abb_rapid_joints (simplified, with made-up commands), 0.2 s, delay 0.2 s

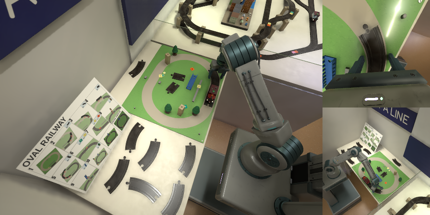R joints 28 53 -43 95 44 52 -23, 355 -460 819, -1 1 -100, -92 -40 0, 70. Torso joints 481. Base. Camera 398 340 1617, 20 -47 -86, -91 -42 2
MoveAbsJ [28.2,52.6,-43.5,94.8,43.7,52.1,-22.6], v10, fine, tool0;
g_MoveTo 70.3;
Set_torso [480.6];
Set_base [0.0,0.0,0.0];

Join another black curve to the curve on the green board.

MoveAbsJ [20.5,44.2,-48.2,99.3,39.0,55.6,-15.8], v300, fine, tool0;
